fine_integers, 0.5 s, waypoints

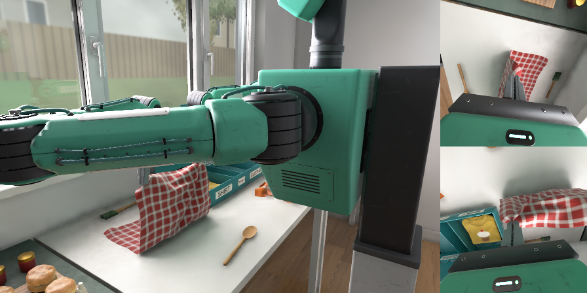R 499 -66 241, 10 -1 -99, 0 100 -1, 2. L 499 183 239, 11 -1 -99, 99 -1 11, 2. Base. Camera -148 732 543, 55 -80 -24, -82 -57 0
49869,-6610,24114,49,30412,-105,248,49853,18343,23947,21696,21569,1112,184,0,0,0

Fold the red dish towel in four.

50476,-6544,23554,48,30506,-119,0,50566,18372,23351,21786,21658,908,355,1,-13,0
